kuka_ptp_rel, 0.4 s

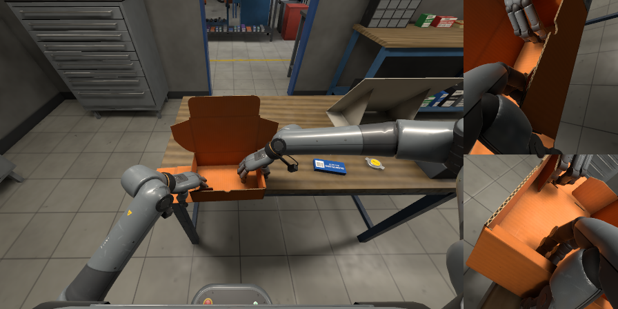R joints 77 60 -95 107 108 -36 -43, 507 -89 822, 1 -8 -100, -1 100 -8, 55, tips 17 16 124, 27 89 124, 6 86 124, -16 85 121. L joints -9 28 -22 135 31 -76 -9, 421 132 832, 1 -2 -100, -70 71 -2, 58, tips 17 -10 124, 27 -85 125, 6 -84 124, -16 -84 121. Torso joints 639. Base. Head 0 49. Camera 125 0 1391, 66 0 -75, 0 -100 0

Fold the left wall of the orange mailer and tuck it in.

R: PTP_REL {A1 -0.12, A2 0.06, A3 0.09, A4 -0.10, A5 0.16, A6 -0.06, A7 -0.27}
R: GRIP(38.8)
R: SET_thumb({thumb_x 0.4, thumb_y -1.4, thumb_z 0.0})
R: SET_index({index_x 0.0, index_y -1.0, index_z -0.5})
R: SET_middle({middle_x 0.0, middle_y -2.9, middle_z -0.1})
R: SET_ring({ring_x 0.2, ring_y -4.5, ring_z 0.0})
L: PTP_REL {A1 -9.02, A2 2.29, A3 13.57, A4 2.82, A5 16.05, A6 10.22, A7 -12.67}
L: GRIP(58.2)
